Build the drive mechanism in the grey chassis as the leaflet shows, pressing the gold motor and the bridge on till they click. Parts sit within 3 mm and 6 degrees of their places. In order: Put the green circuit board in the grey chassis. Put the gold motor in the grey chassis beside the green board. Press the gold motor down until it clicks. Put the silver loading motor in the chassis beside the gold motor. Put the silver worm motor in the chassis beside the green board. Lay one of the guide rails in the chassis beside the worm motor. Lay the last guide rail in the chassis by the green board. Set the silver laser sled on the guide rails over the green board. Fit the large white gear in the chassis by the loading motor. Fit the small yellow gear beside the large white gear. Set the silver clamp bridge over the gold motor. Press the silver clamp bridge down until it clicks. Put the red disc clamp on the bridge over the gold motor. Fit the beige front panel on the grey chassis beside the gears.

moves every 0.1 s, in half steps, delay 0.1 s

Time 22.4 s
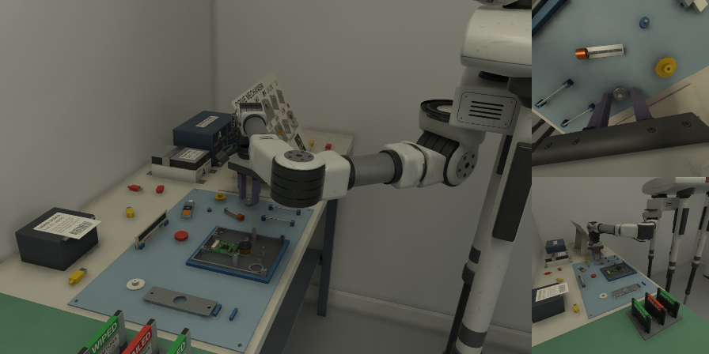C524 R493641523499600500422499563035e516585436

R500504500502500500500
hold
hold
hold
R500500500500500500485
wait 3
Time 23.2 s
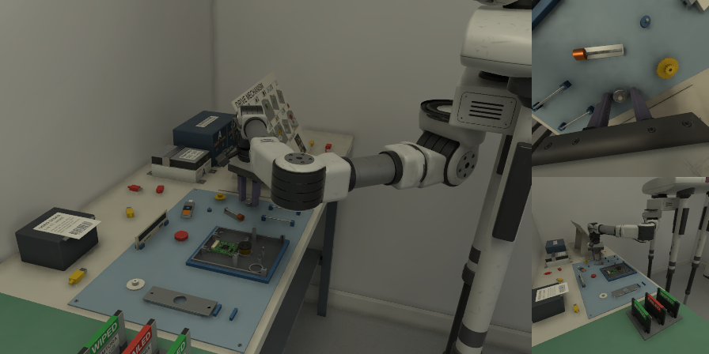C524 R493643523498600501422498563035e517586435

hold
hold
R500498500500500500494
R500484500
R500464500
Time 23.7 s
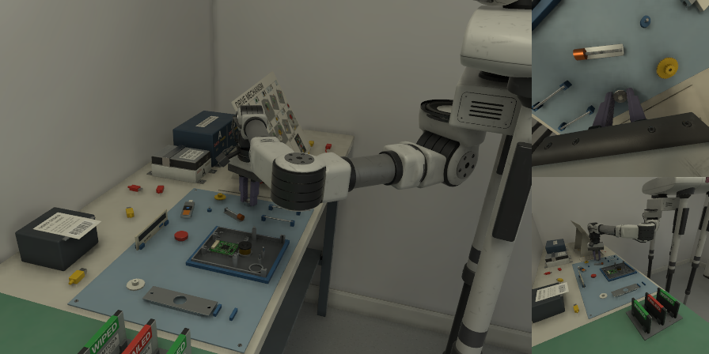C524 R493642523498600500422498563023e517586435

R500436494500498500500
R503418480500496500500
R506426440500488500500
R508444402500480500500e550480421
R509464380500476498500e564496406
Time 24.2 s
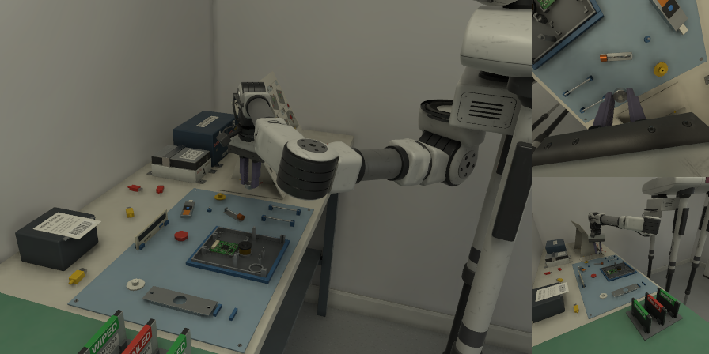C524 R494626515498600501419498558023e520577430

R509478374498474498500
R509490374498474500500
R511496372500474500500
R511506372500474498500
R509516374500474498500
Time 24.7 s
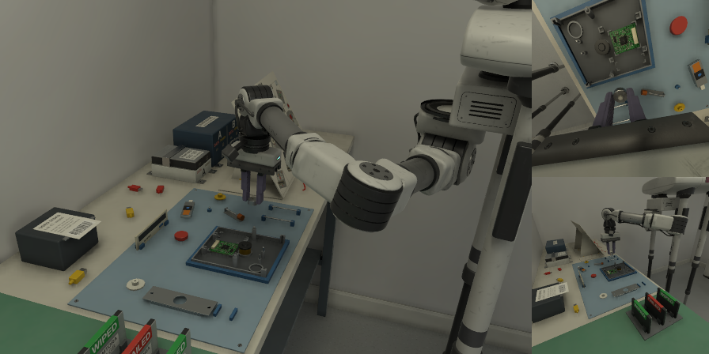C524 R497621481498600500407498537023e540577406

R507530378500476500500
R509542386500476500500
R506556408498480500500
R504564434498486500500
R503556464
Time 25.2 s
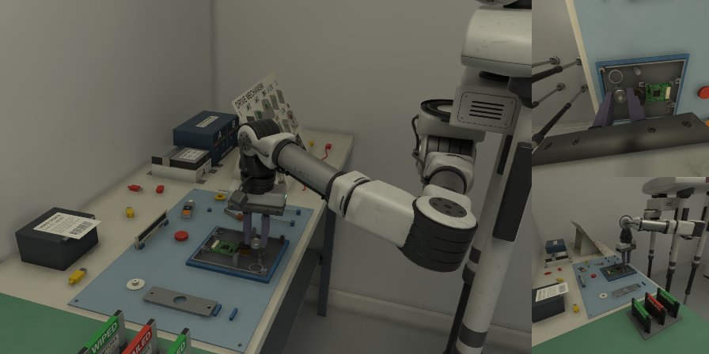C524 R498632452499600500402499517023e563584391

R502540486500498500500
R500520496
hold
R500500500
hold
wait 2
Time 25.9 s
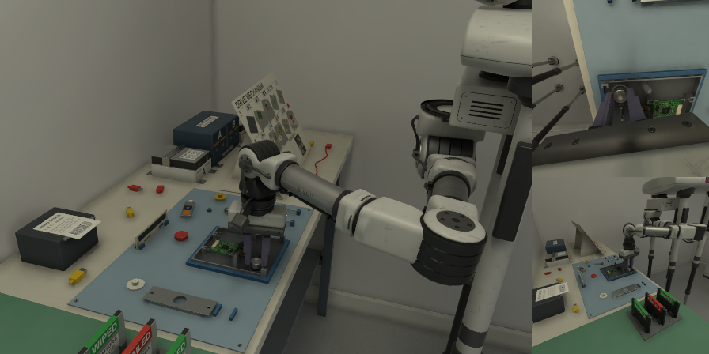C524 R499639449499600500401499516023e568589390

R500502500
R500506502
R500510502e500514500
R500510500
R500510500
R500508500
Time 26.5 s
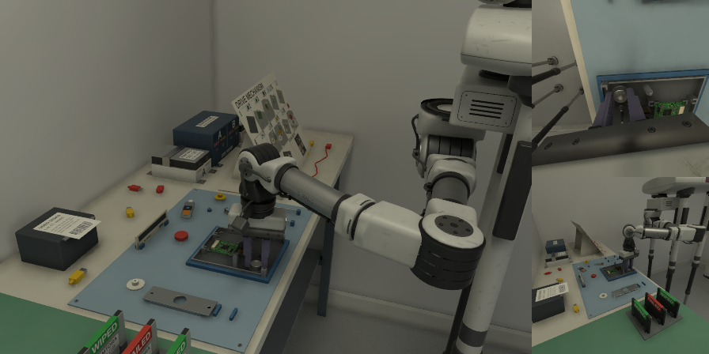C524 R499641449499600500401499516023e567591390

hold
hold
R500502500500500500510
R500502500500500500508
hold
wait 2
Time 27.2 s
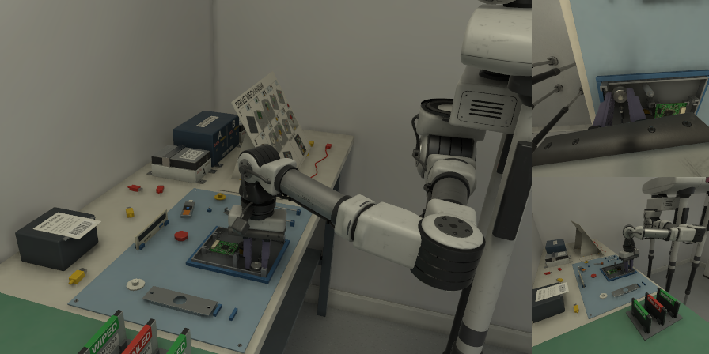C524 R499642449499600500401499516030e567591390

hold
R500492500
R500478500
R496466516500492500500
R489462546500478500500
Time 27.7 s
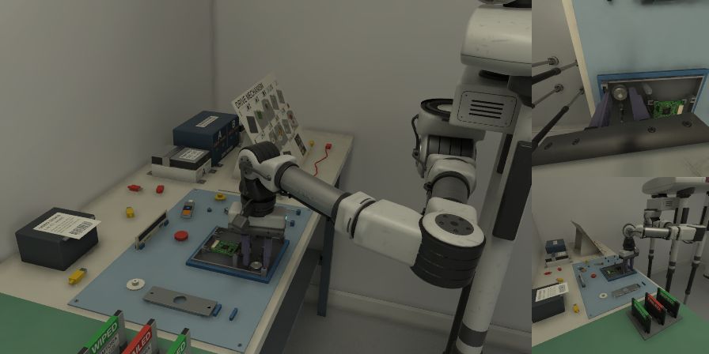C524 R499639449499600500401499515031e567590390

R480468578500464500500
R473478603500452500500
R471486617500446500500
R471494623500444500500
R471500623502444500500
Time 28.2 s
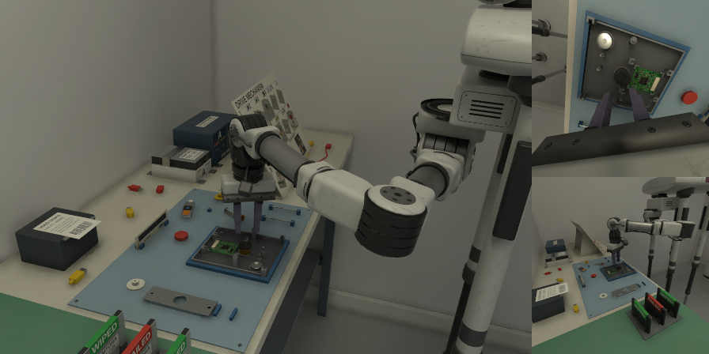C524 R493632474499600499403499476031e549584399

R471506621502444500500
R473512609500448502500
R476516595500456502500
R482518570502468500500
R491518540502482500500
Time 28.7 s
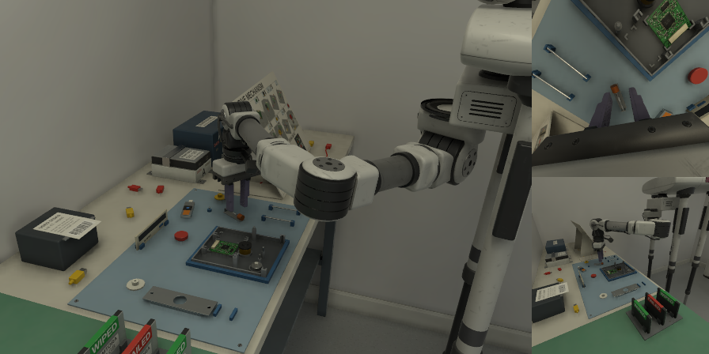C524 R486635501499600499421499438031e526581420

R496514516500492502500
R498506506500496502500
hold
hold
R500500498
hold
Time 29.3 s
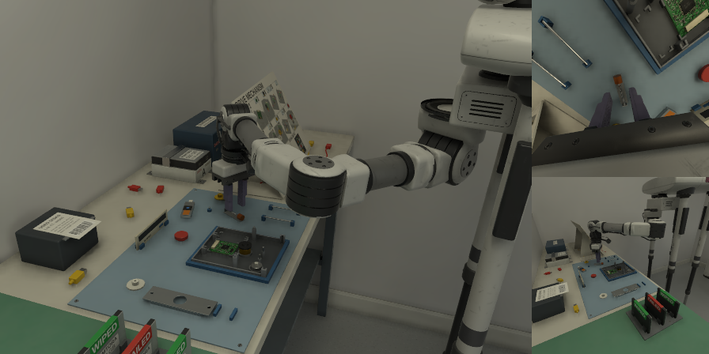C524 R485637506498600500427499431031e523582424

R500502500500500500485
R500510500
R500520498
R500524498
R500522500
R500516500
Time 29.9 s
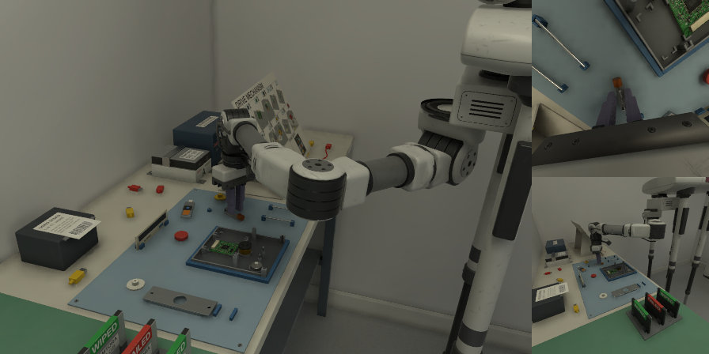C524 R485640506499600500427499431016e523584424

R500508500
R500502500
hold
hold
R500500500500500498484
hold
